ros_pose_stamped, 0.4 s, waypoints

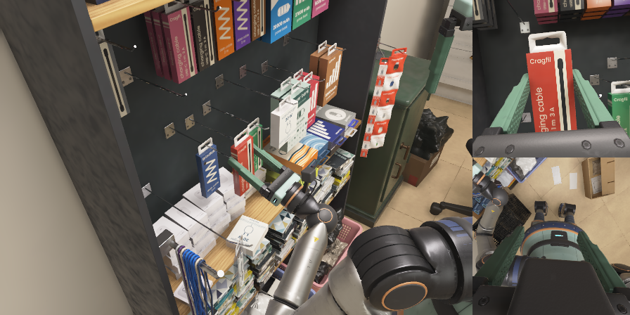R 281 47 604, 0 0 -100, 0 -100 0, 80. L 428 402 374, 66 66 34, 71 -71 0, 59. Camera -234 461 930, 76 -5 -65, -11 -99 -5
right_pose: {position: {x: 0.2806, y: 0.0474, z: 0.6042}, orientation: {x: -1.000, y: 0.000, z: 0.000, w: 0.001}}
right_gripper: {position: 0.0800}
left_pose: {position: {x: 0.4279, y: 0.4017, z: 0.3742}, orientation: {x: -0.529, y: -0.219, z: -0.758, w: 0.312}}
left_gripper: {position: 0.0589}

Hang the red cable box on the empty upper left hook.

right_pose: {position: {x: 0.2806, y: 0.0475, z: 0.6043}, orientation: {x: -1.000, y: 0.000, z: 0.000, w: 0.001}}
left_pose: {position: {x: 0.3928, y: 0.4929, z: 0.4925}, orientation: {x: -0.527, y: -0.220, z: -0.758, w: 0.314}}
left_gripper: {position: 0.0563}
